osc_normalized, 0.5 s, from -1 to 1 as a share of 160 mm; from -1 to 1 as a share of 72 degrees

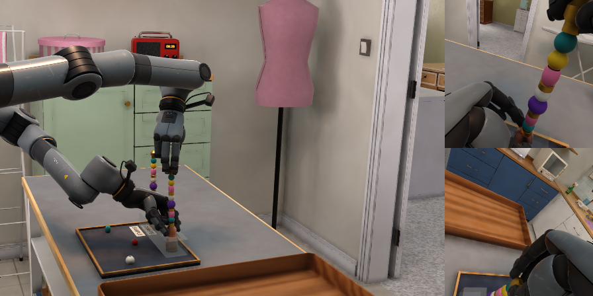R 623 -92 226, -1 1 -100, -53 -85 0, 8, tips 16 35 123, 25 59 124, 6 60 124, -14 43 56. L 621 -84 64, 29 -65 -70, -85 -51 12, 10, tips 17 -27 123, 25 -63 125, 6 -45 64, -14 -43 56. Base. Camera 78 -1494 640, 42 88 -23, 90 -43 4

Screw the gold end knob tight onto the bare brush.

[0.000, 0.000, 0.000, 0.000, 0.000, 0.000, 1.00, -0.005, -0.006, 0.003, 0.000, 0.005, 0.001, 0.000, 0.000, -0.001, 0.000, 0.000, 0.000, 0.000, 0.000, 0.000, 0.000, 0.000, 0.000, 1.00, 0.000, 0.000, 0.000, 0.000, 0.000, 0.000, 0.000, 0.000, 0.000, 0.000, 0.000, 0.000, 0.000, 0.000, 0.000]
